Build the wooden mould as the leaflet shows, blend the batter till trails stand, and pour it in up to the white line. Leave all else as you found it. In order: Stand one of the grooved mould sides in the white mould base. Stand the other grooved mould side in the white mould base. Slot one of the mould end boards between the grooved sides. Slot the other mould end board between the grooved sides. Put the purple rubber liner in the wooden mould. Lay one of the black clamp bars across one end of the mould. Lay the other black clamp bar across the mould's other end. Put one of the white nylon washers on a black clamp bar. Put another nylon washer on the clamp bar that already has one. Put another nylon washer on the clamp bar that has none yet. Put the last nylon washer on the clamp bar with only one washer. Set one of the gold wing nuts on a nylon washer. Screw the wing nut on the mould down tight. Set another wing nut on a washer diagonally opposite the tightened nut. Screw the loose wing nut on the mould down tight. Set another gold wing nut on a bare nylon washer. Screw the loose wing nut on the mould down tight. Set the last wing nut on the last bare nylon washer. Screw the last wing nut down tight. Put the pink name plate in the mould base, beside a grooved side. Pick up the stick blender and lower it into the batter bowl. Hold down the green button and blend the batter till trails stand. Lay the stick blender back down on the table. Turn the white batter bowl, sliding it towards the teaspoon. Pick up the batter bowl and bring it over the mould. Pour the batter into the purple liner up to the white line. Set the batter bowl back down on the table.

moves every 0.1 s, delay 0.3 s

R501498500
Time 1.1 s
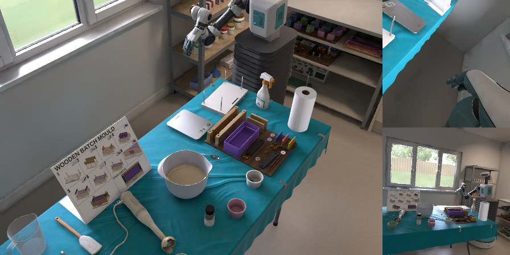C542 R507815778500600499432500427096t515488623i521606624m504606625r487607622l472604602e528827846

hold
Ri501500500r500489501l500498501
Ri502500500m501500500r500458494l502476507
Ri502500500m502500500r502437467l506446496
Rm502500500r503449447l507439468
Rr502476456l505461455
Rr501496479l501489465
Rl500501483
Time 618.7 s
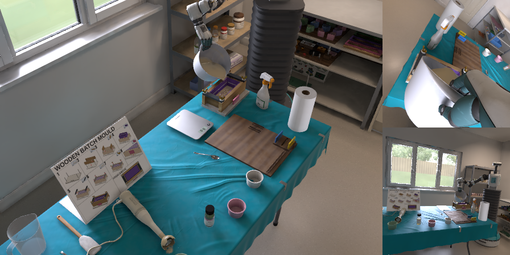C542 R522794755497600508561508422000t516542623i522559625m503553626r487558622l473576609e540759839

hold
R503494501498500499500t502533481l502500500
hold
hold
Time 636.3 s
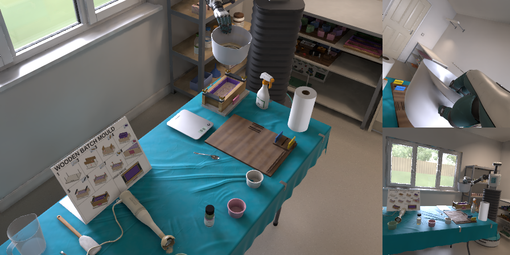C542 R551758733519582446519443420000t515541624i521558624m502552625r488557620l474572609e536761853

R507500501492501499500
R506499501493501499500
Ri500487496m503489493l499500500
R502496502495500500500r500498500l502500500
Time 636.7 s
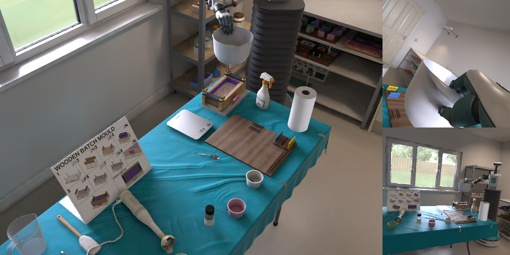C542 R554760733519577439516436425000t515541624i521558624m502552625r488557620l474572609e539765856

hold
R502495501m498487492l503499499
R502495501496500500500i499488496m497486491r500497499l503500499
R502495501
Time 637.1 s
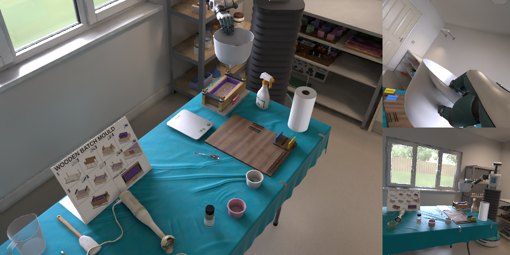C542 R555761733519575436514434427000t517540624i521558625m507552625r487556620l473572609e540767857

Rt502533482i499487495m501488492r501496498l498500500
hold
B502502500
Ri499488496m503492495r500498499l503498500 B505505499
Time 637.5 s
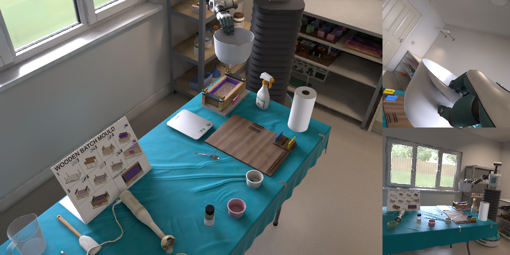C542 R555761733519574436515433427000t516540624i522558625m504551625r487556621l475572609e540767857

Rt503534482m503491495r500498499l500498500 B508509497
B512513496
Rt502533482m502490494r500499500l502498500 B516517495
B519521494
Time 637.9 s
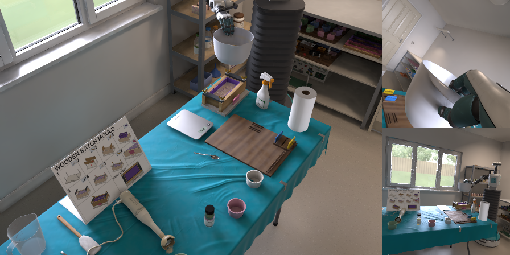C542 R555760733519574435515433427000t515540624i521557624m502551624r488555620l473572609e541767856

B523525493
Rm499488493r500497499l502499500 B526528492
B529531491
B532534490
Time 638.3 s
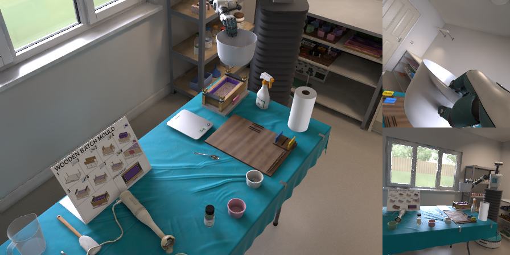C542 R560760727518574435514433427000t516540624i521558624m506551625r488556621l474570609e547767851

Rm501490494l502500500 B535537489
Rt502534482i499486495r500497499l498501500 B537539489
Rm500489493 B540543488
Ri500487496r500498499l503499499 B542545487
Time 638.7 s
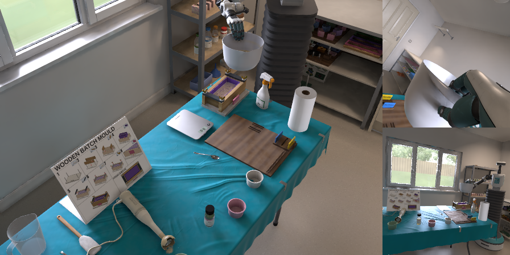C542 R568760717516574435512433427000t516539624i521558624m504551625r488555621l474570609e559767842

Rm500490494l505497499 B544547486
Rt502534482m503493496 B546549486
Rt503534482i499486495m502491495r501497499l498500501 B549552485
Rm500489494 B551553484
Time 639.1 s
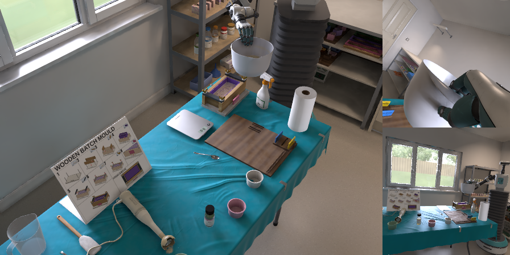C542 R580760703514574434509433426000t515539624i520558624m501551624r487555621l473571609e574767827

Rt502534482i499487495m501491494r500498499l503500500 B551553484
Rt502534482m503493496l504497499 B552555484
B553556484
Rm502491495r500497499l498500500 B553557484
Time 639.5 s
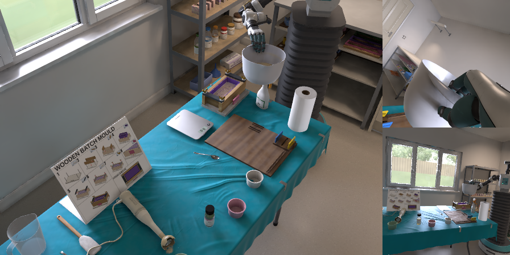C542 R593760685511574434506433426000t516539624i521558625m502551625r488555621l473570609e593767810

Ri499488496r500498499l502500500 B554557483
B554557483
B553556484
B553556484
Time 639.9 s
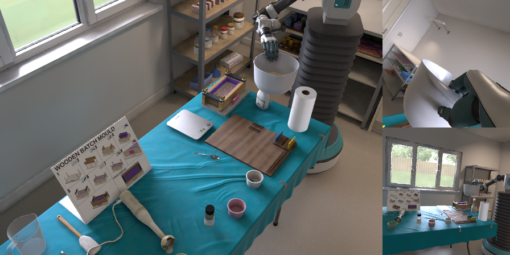C542 R606761664508574433502433426000t516539624i522557624m504551625r487555621l474570609e612767789

B552555484
B551554484
B550553485
B548551485
